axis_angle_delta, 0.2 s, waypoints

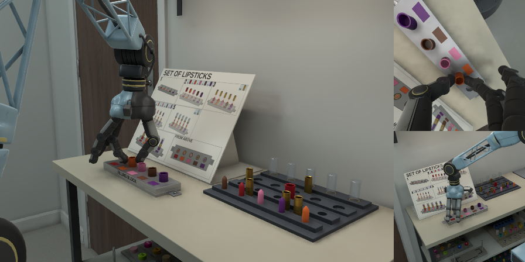R 544 318 50, -4 4 -100, -69 72 6, 17, tips 0 -21 175, 30 95 176, 0 19 178, -30 102 174. Camera -8 -517 327, 67 71 -21, 73 -69 0

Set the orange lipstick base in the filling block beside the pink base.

position: 0.0 0.1 -0.5; rotation: 0.31 0.01 0.95 0.6; gripper: 0.3; thumb: 0.0 0.3 -0.1; index: 0.0 0.0 0.0; middle: 0.0 -0.4 -0.2; ring: 0.0 0.2 -0.1
